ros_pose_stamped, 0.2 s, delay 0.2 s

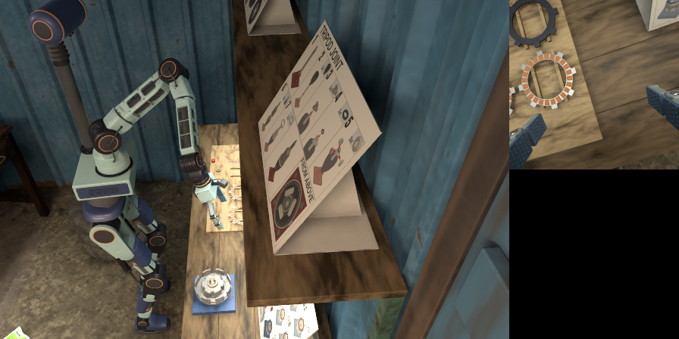R 445 -228 926, 33 -6 -94, -15 -99 1, 138. Base. Camera 434 -1378 2135, 9 75 -65, 99 -14 -2
pose: {position: {x: 0.4450, y: -0.2279, z: 0.9265}, orientation: {x: 0.983, y: -0.074, z: 0.168, w: 0.019}}
gripper: {position: 0.1379}
base: {forward: 0.0000, left: 0.0000, turn_left: 0.000}

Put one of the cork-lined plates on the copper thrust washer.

pose: {position: {x: 0.4692, y: -0.1313, z: 0.9152}, orientation: {x: 0.985, y: 0.005, z: 0.170, w: -0.002}}
base: {forward: -0.0001, left: 0.0000, turn_left: 0.000}
